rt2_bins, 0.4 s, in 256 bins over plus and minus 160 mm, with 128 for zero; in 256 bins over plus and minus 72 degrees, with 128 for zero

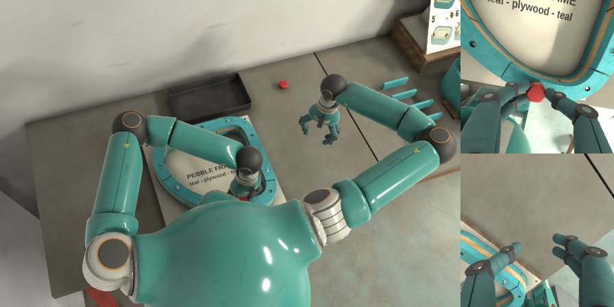R 378 -399 139, 0 -1 -100, -61 -79 0, 48, tips 0 -33 145, 12 32 147, -12 32 146. L 233 -123 101, 0 -1 -100, 23 -97 1, 23, tips 0 20 146, 12 -19 147, -12 -21 146. Base. Camera -299 106 1325, 49 -16 -86, -25 -97 4

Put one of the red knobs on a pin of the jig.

0 128 128 128 128 128 128 158 128 128 128 128 128 128 128 128 128 127 127 128 127 127 39 238 128 128 128 128 128 128 128 128 128 128 128 128
